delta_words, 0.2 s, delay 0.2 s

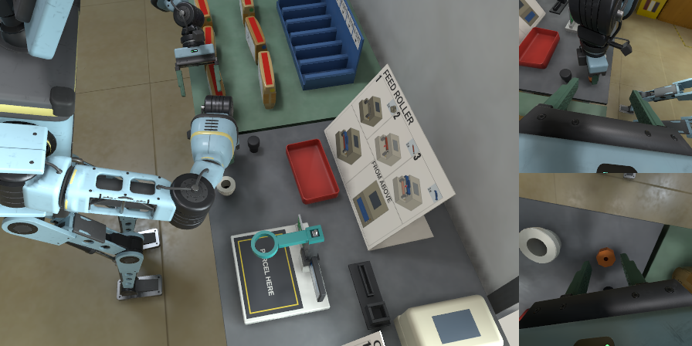R -118 1077 735, 0 100 0, -54 0 84, 53. L -180 925 854, 15 58 -80, -99 1 -17, 93. Base. Camera 1875, -1 85 52, 100 1 0

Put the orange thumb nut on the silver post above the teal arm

R left 1 down 23 ccw 3 L right 0
